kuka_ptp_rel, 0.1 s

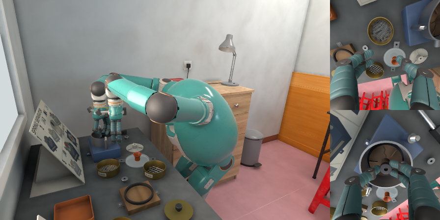R joints 122 44 -74 94 99 -93 -151, 500 -18 886, 0 0 -100, -67 -74 0, 19, tips 0 -18 145, 12 18 146, -12 17 146. L joints 128 73 -77 118 -70 92 -27, 437 158 944, 0 0 -100, -19 -98 0, 50, tips 0 34 145, 12 -33 146, -12 -33 147. Torso joints 354. Base. Camera 500 985 1348, -30 -90 -33, -95 31 2

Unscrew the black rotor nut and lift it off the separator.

R: PTP_REL {A1 0.06, A2 0.00, A3 -0.01, A4 -0.07, A5 0.05, A6 -0.02, A7 -0.05}
R: GRIP(20.5)
R: SET_thumb({thumb_x 0.0, thumb_y -2.3, thumb_z 0.5})
R: SET_index({index_x 0.0, index_y 2.0, index_z 0.5})
R: SET_middle({middle_x 0.0, middle_y 2.1, middle_z 0.5})
L: GRIP(49.9)
